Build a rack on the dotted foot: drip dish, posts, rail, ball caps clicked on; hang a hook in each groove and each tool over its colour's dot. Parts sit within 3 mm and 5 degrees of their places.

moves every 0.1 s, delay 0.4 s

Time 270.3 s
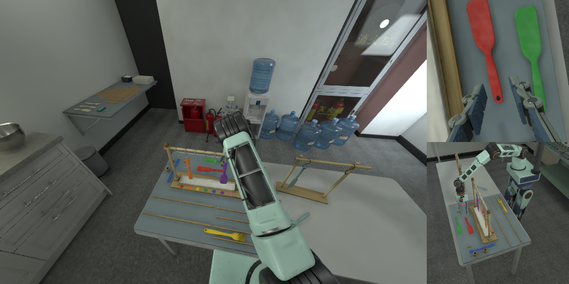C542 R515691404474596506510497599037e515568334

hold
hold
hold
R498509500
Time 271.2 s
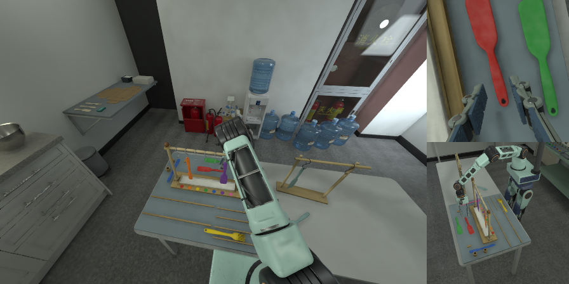C542 R514696403473596503513500599037e516572336

R498508501
R499508500
R499504500
hold
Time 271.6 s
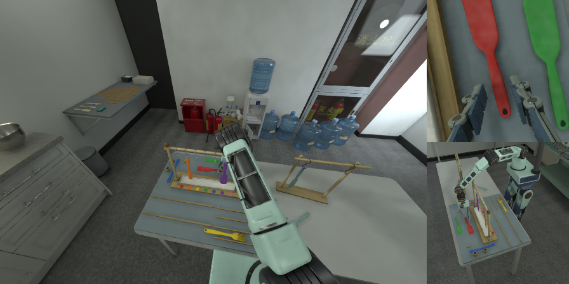C542 R512703404473596503512500599037e516578337

hold
R500501500500499500490
R500501500500499500490
R500501500500500500474
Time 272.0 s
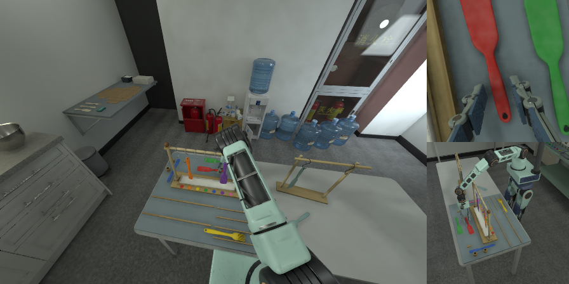C542 R511706404473596503512500599037e516581338

hold
hold
hold
hold
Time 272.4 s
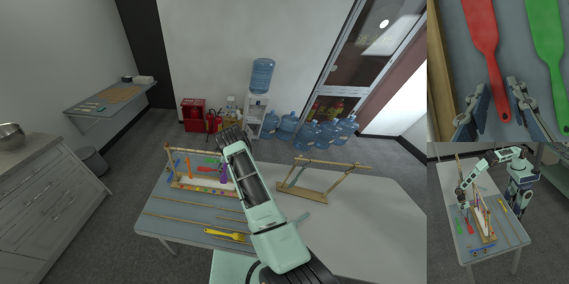C542 R511706404474596503511500599027e516581338

hold
R500500500500500500497
R500500500500500500497
R500500500500500500497
R500500500500500500506
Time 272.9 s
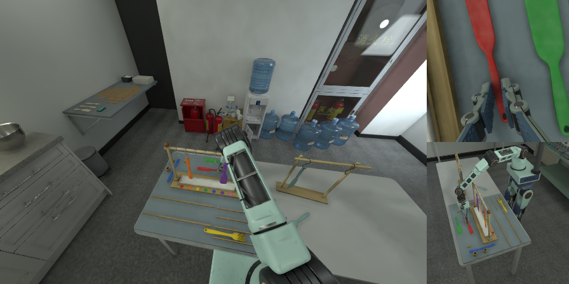C542 R511706404474596503511500599013e516581338

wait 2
Re506497501
Re516494503
Re522493504
R500500501e523493503
Re523495503
Re523496502
R500495500e518493500
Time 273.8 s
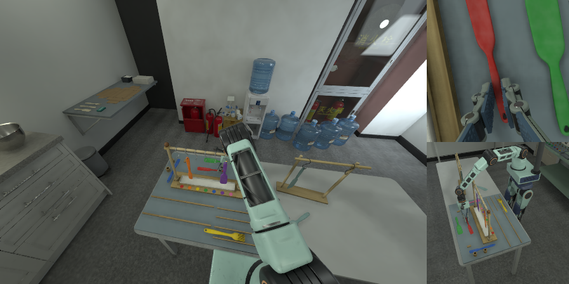C542 R511706404474596503511500599013e519579338

R500483500e509486498
R500471500501501500500
R499463500501501501500
R500455500502501502500
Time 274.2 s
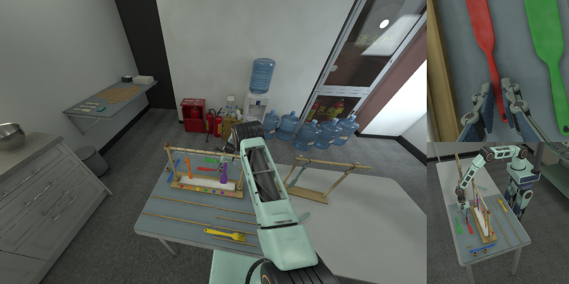C542 R511706404474597503511500599013e529577339

R500447500503502503500
R500441500504502503500
R500439500504502503500
R500439500504501503500
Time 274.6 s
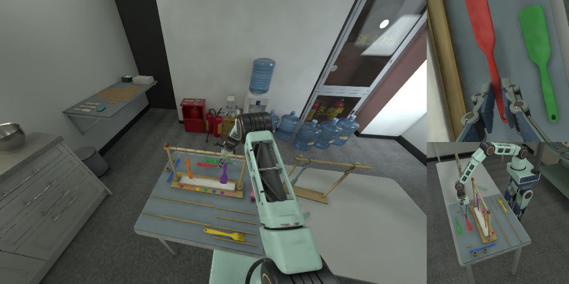C542 R511692404473596505513498599013e531567337

R500439501504500502500
R499439501505499502500
R499440500506498501500
R500440500507497500500
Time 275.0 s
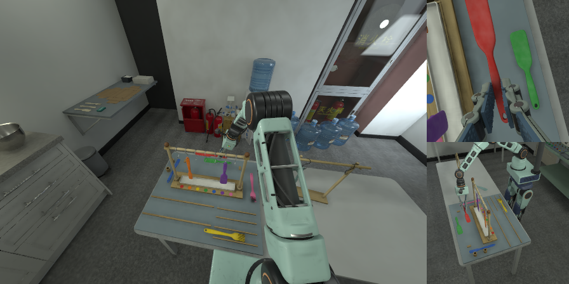C542 R511666404469594513516492598013e533548328

R500439501508496500500
R498440498508495500500
R495442492507494499500
R487452481506492497500
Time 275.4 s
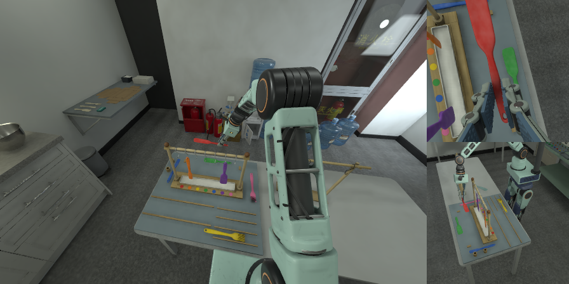C542 R511640404467592521514483598013e535532316

R476472465504489495500
R468489454502486493500
R466497449501485492500
R467500449500484491500
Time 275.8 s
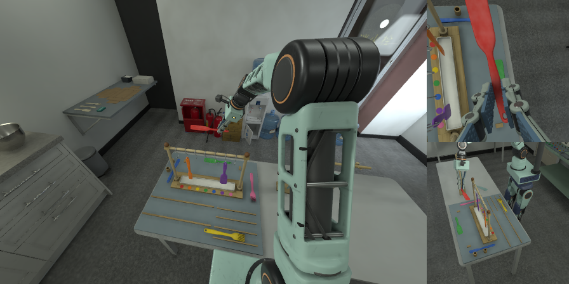C542 R509613401466590529506472596013e535520302

R467501449501482490500
R466501449502480490500
R466500449503479490500
R466502452505477488500
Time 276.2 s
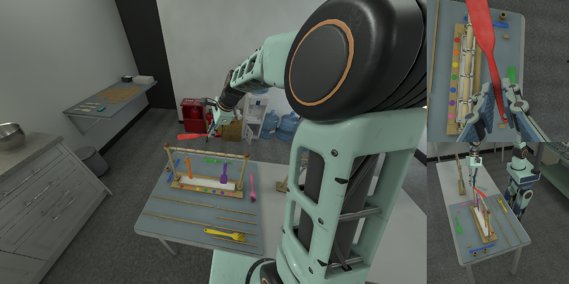C542 R496609380470592526483468593013e533511285

R466507458506476487500
R466518473505477486500
R467532495505478483500
R466543512506479482500
